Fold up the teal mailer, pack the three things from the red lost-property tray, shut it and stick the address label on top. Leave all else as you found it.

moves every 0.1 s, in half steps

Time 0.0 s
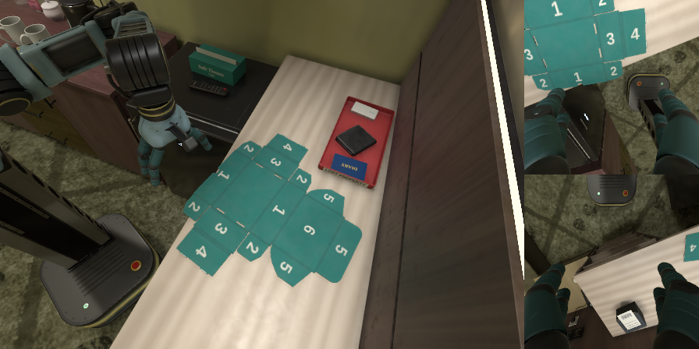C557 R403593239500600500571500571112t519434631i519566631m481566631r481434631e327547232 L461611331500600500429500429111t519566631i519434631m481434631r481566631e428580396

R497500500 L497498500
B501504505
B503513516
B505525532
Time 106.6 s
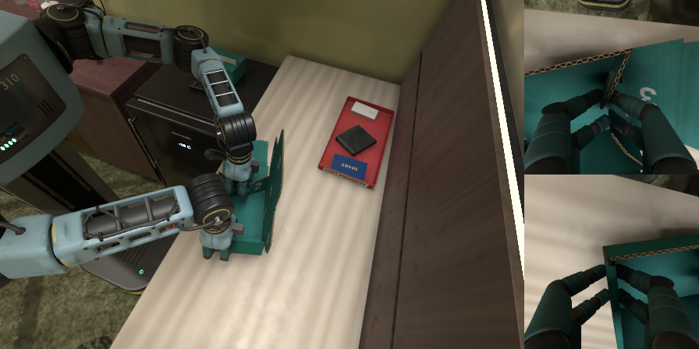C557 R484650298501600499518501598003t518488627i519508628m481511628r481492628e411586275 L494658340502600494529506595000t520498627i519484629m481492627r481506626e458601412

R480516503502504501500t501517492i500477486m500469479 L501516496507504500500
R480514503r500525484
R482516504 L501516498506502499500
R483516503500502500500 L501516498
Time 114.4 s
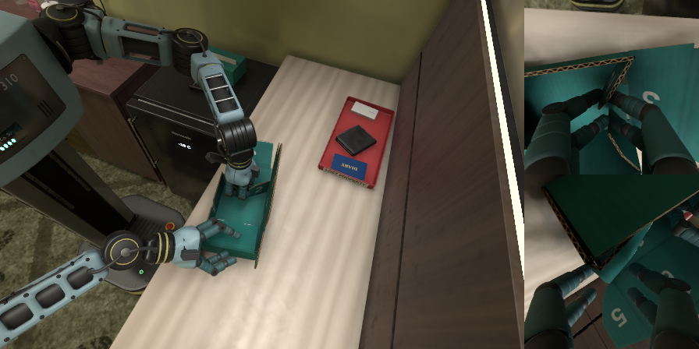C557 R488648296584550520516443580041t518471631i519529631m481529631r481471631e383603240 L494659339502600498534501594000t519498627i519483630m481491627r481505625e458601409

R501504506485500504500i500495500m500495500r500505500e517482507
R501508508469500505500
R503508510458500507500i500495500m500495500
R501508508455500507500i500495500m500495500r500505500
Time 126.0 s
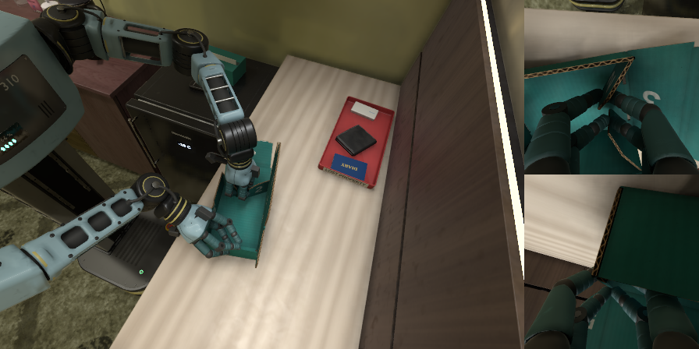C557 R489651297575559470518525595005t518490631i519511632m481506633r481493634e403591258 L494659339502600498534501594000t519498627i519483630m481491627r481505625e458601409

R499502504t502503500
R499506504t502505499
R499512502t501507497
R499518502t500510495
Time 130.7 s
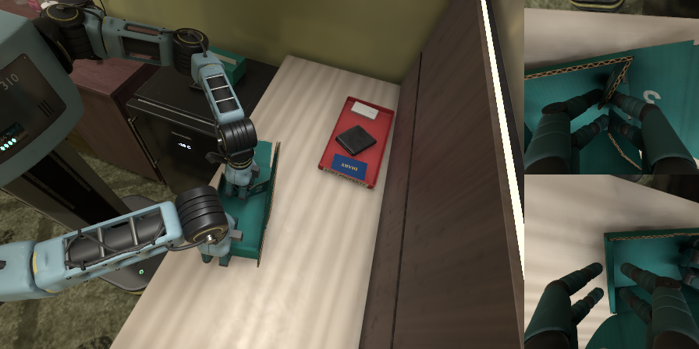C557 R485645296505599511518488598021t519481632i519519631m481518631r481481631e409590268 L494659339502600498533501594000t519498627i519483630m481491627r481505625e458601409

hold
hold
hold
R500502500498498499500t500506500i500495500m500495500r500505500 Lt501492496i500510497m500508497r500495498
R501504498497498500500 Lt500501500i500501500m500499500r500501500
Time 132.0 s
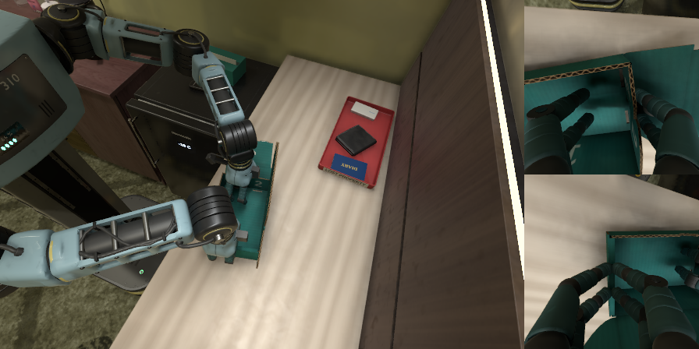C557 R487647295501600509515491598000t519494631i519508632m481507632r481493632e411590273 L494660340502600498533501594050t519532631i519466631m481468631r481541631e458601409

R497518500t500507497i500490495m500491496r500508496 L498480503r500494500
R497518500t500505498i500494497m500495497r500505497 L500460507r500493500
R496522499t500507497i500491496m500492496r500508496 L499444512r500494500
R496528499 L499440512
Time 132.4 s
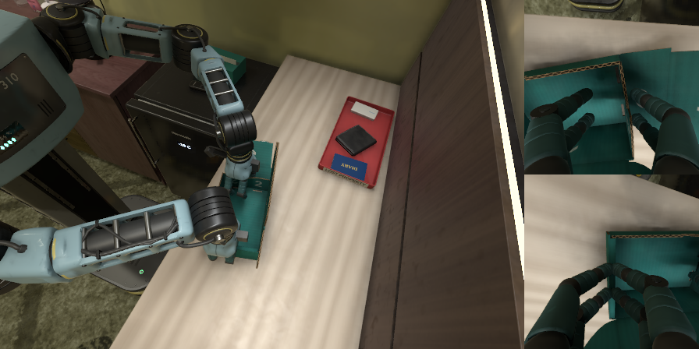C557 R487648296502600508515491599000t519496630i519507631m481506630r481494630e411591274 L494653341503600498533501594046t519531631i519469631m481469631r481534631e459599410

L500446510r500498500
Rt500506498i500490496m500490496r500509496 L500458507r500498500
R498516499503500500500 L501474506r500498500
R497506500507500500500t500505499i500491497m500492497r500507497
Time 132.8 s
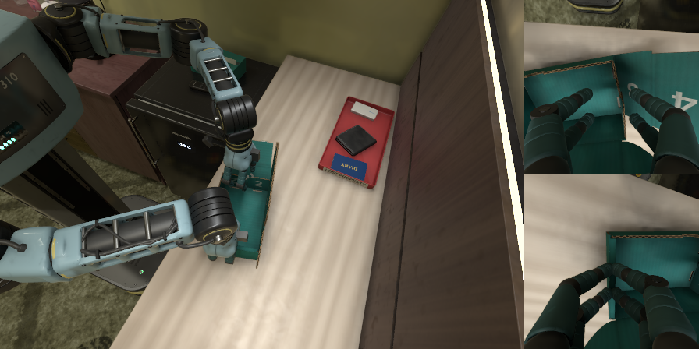C557 R487648296502600509514491599000t519496630i519506631m481506630r481494630e411591274 L494647343503600498533501594045t519531631i519469631m481469631r481532631e459596412

R497504500 L500496500
R497504500504502498500t500507498i500489496m500490496r500509496
Rt500508496i500488494m500489495r500511495
Rt500507497i500488495m500490496r500510496
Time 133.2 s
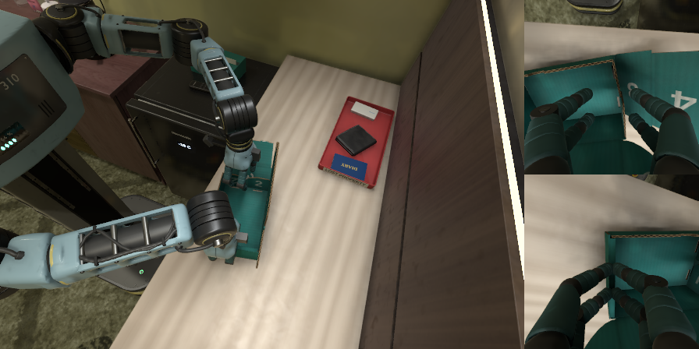C557 R487648296502599512515488598000t519496631i519507631m481506630r481494630e411591272 L494646343502600498533501594045t519531631i519469631m481469631r481531631e459596412

Rt500506498i500491496m500492497r500507497
R497506500500500500500
hold
R497506500 L497500500
hold
L497500500
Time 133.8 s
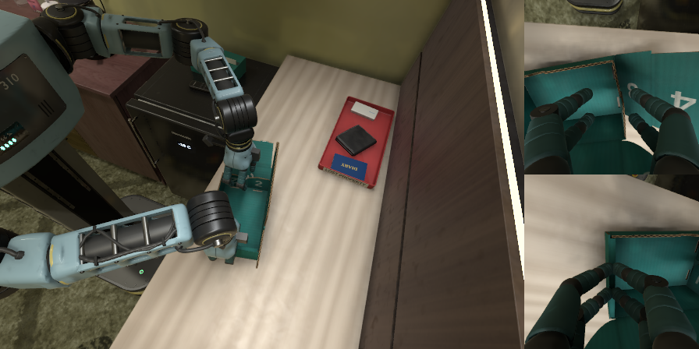C557 R487648296502599512515488598000t519496631i519508631m481506631r481494630e411591272 L494646343502600498533501594045t519531631i519469631m481469631r481531631e459596413

L497500500
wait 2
L505492528488498503500t500488500i500512500m500512500r500488500
L512484555473496507500
L521464584455494512500t500488500i500512500m500512500r500488500
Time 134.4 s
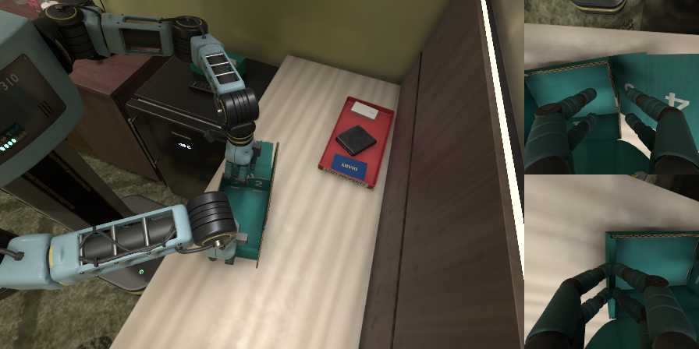C557 R487648296502599512515488598000t519496631i519508631m481506631r481494630e411591272 L494646345501600494532505594035t519525631i519473631m481474631r481527631e458596419

L525448596442492515500t500496499i500507499m500506499r500494499
L525442596436490518500t500488495i500518493m500518493r500482493
L519446590433490518500t500496499i500506499m500505499r500495499
L515464582434492520500t500491498i500512496m500512496r500488496
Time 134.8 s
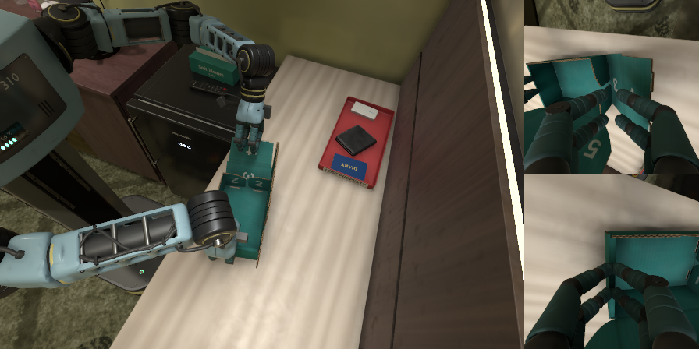C557 R487648296502599512515488598000t519496631i519508631m481506631r481494630e411591272 L498636362493590457525544586005t519512628i519490628m481490628r481510628e449597440

L510486579434492520500t500505502i500493503m500493503r500506503
L503518578434492520500t500505502
L499548578436490518500m500492503
L494574574441490514500
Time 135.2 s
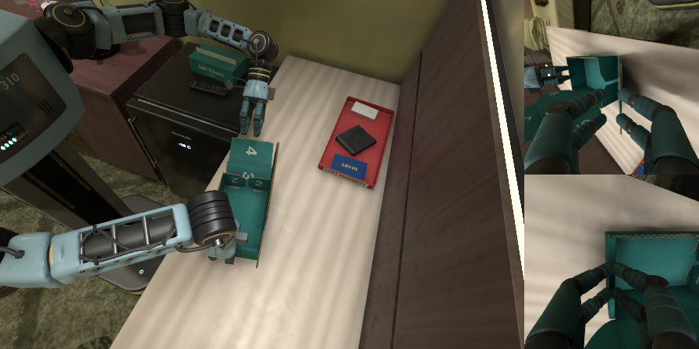C557 R487648296502599512515488598000t519496631i519508631m481506631r481494630e411591272 L499637375486565425514576563015t519516631i519485630m481485630r481515630e439600453

L492588566449492513500
L490582549464494509500
L490564532477496505500
L492538514488498503500
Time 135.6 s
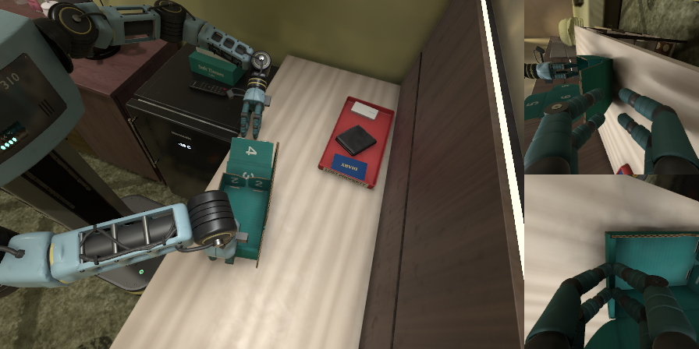C557 R487648296502599511515488598000t519496631i519508631m481506631r481494630e411591272 L498650385487543411507590542017t519516631i519483631m481484631r481516631e435606455

hold
L497504500
hold
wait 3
L498498496
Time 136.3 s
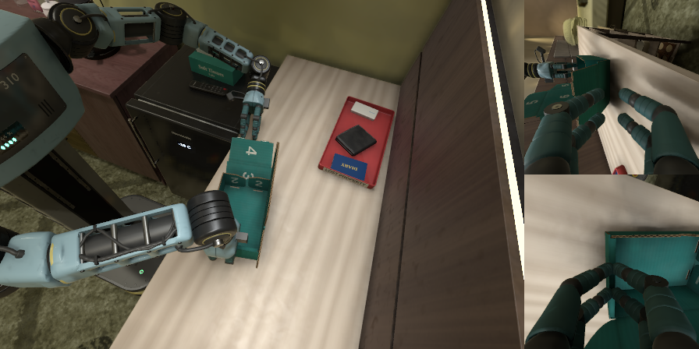C557 R487648296502599512515488598000t519496631i519508631m481506631r481494630e411591272 L498653385486541410506591540017t519516631i519483631m481484631r481516631e435607455

hold
hold
hold
R497508500 L497504483
R497510500 L496510468
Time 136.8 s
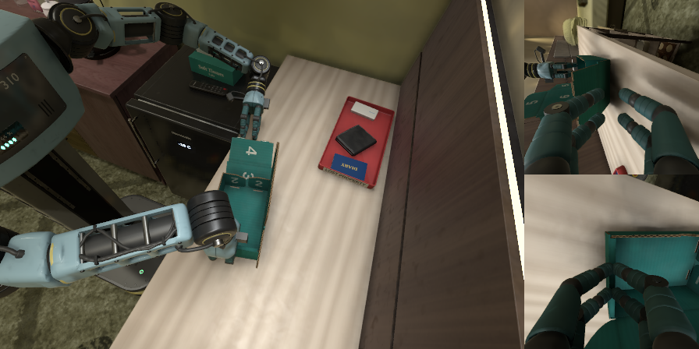C557 R487648296502599512515488598000t519496631i519508631m481506631r481494630e411591272 L498653385486541410506591540017t519516631i519483631m481484631r481516631e435607455

L495516455
L496516450
L495514455500502500500
L497512463
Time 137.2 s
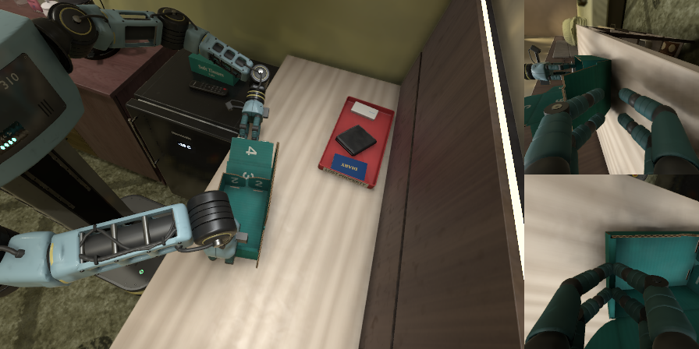C557 R487648296502599512515488598000t519496631i519508631m481506631r481494630e411591273 L497655377486541410506591540017t519516631i519483631m481484631r481516631e437610452

L497508476
hold
hold
hold
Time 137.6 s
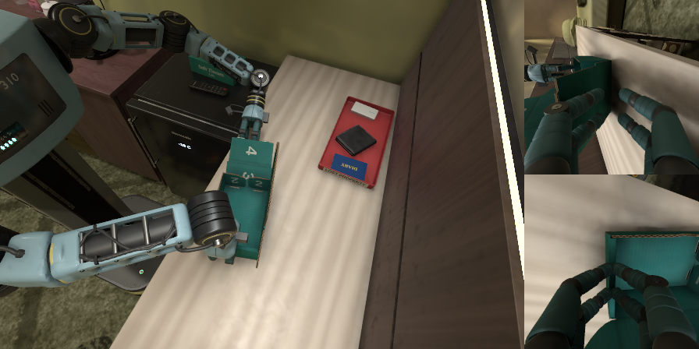C557 R487648296502599512515488598000t519496631i519508631m481506631r481494630e411591273 L497657374485541410506591540017t519516631i519483631m481484631r481516631e437611451

L498496486t500506500i500494500m500494500r500507500
L494494474t500518500i500482500m500482500r500518500
L492492463t500521500i500479500m500479500r500521500
L492490460i500484500
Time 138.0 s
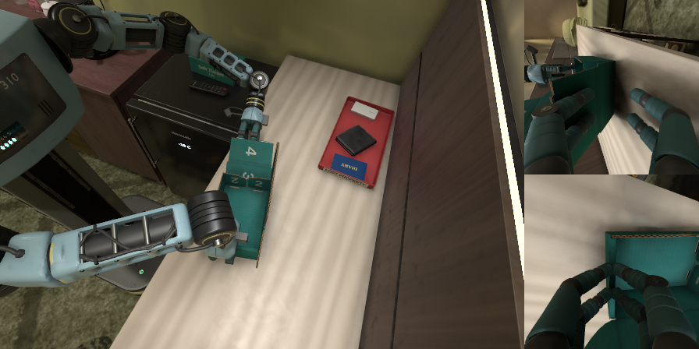C557 R487648296502599512515488598000t519496631i519508631m481506631r481494630e411591273 L497656370485541410506591540044t519531631i519470631m481471631r481529631e438611450

L493490458
L492488460
L492488460501500498500
L492488460
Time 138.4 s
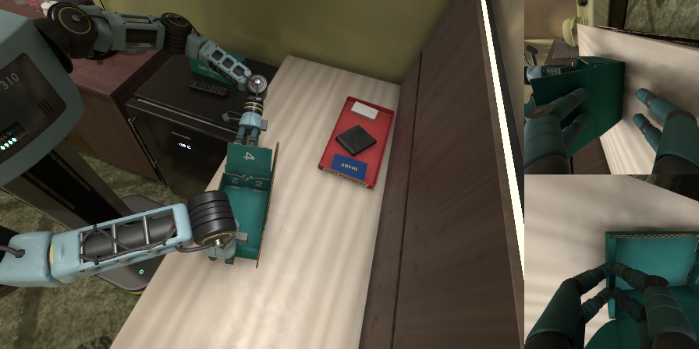C557 R487648296502599511515488598000t519496631i519508631m481506631r481494630e411591273 L495654363486541410506591541059t519538631i519463631m481462631r481538631e439611449

L493488458
L493488458502500501500
L492486460503500500500
L492484460506500499500
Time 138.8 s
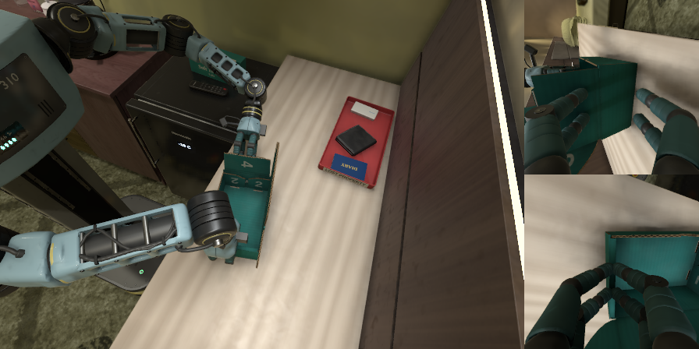C557 R487648296502599511515488598000t519496631i519508631m481506631r481494630e411591273 L495652356485542410506591541059t519538631i519462631m481462631r481538631e440612447

L492480460514500498500i500499500
L492478460522500496500
Ri500490496 L492478460528500495500
R497510500t500506497i500489495m500490496r500509496 L492482460531500495500i500498500
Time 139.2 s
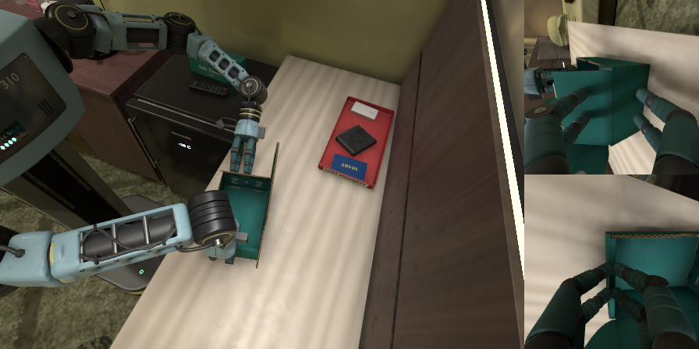C557 R487648296502599511515488598000t519496631i519508631m481506631r481494630e411591273 L493649350486551415508586551059t519538631i519463631m481462631r481538631e443609445

Ri500490496m500492497r500507497 L492488460536500494500
L492496463539500493500
Rt500505498 L493506468542500493500i500498500e531470463
L496516478542498493500i500499500
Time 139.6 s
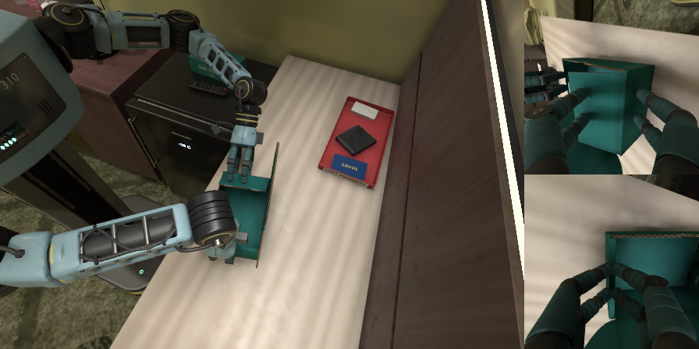C557 R487648296502599512515488598000t519496631i519508631m481506631r481494631e411591273 L492649344489571431511570570060t519538631i519462631m481463631r481538631e448605440

L498524486539498493500m500498501
L497528490533500494500
L499522494522500496500
hold
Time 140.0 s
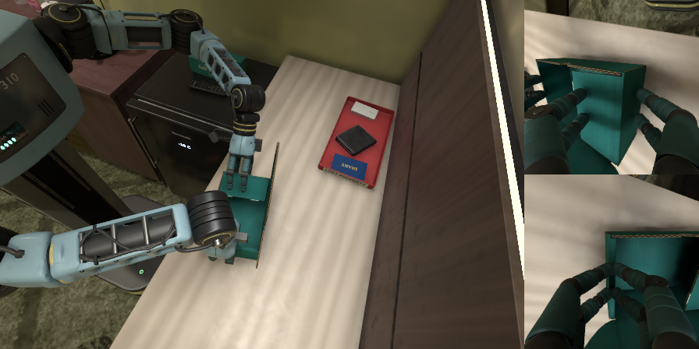C557 R487648296502599512515488598000t519496631i519508631m481506631r481494631e411591273 L492653343491582443513557581060t519538631i519461631m481462631r481538631e451602435

hold
L498502499m500499500
Li500500501
L500502497503500500500t500495500i500505500r500495500
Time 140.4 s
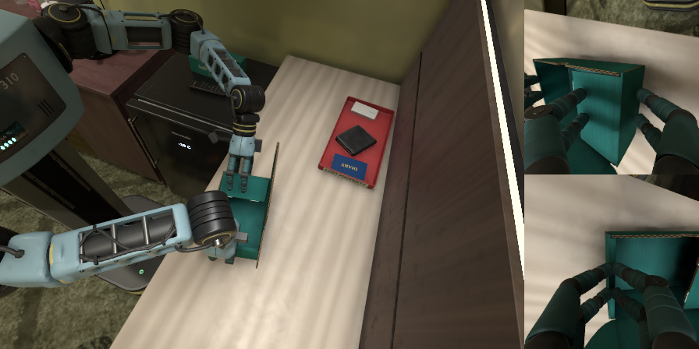C557 R487648296502599512515488598000t519496631i519508631m481506631r481494631e411591273 L492653343491583445513556582061t519538631i519461631m481461631r481538631e452602435

L500504497511500498500i500501500
L500508497520502497500t500495500i500499500r500495500
L500512497525500496500t500495500i500499500r500495500
L500514497528500495500t500495500r500495500
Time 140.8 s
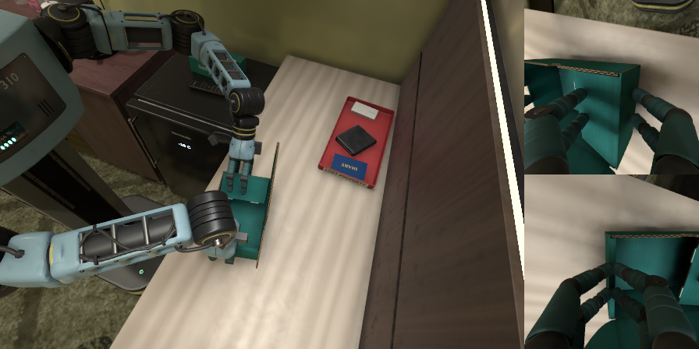C557 R487648296502599512515488598000t519496631i519508631m481506631r481494631e411591273 L492654343492587452514549586055t519533631i519461631m481461631r481533631e453601432

L500514497530500496500t500495500r500495500
L498516499531500495500t500495500r500495500
L497516498533500494500t500495500r500495500
L497516498537500492500t500495500r500495500
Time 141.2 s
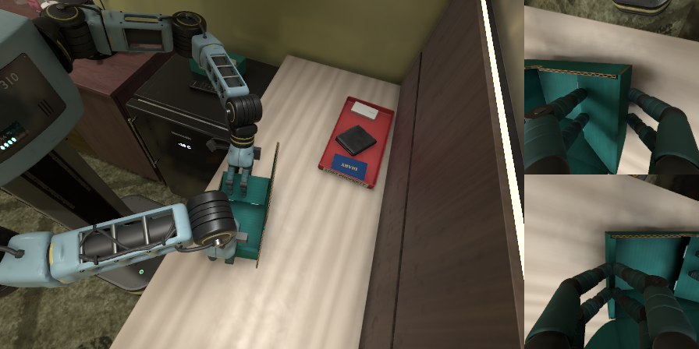C557 R487648296502599512515488598000t519496631i519508631m481506631r481494631e411591273 L493657343495595471515530594048t519526631i519462631m481461631r481527631e456599426

L498518496545500493500t500495500r500495500
L500518497550500492500t500501500r500495500
L498516499542500493500r500495500
L499510502528500495500r500495500
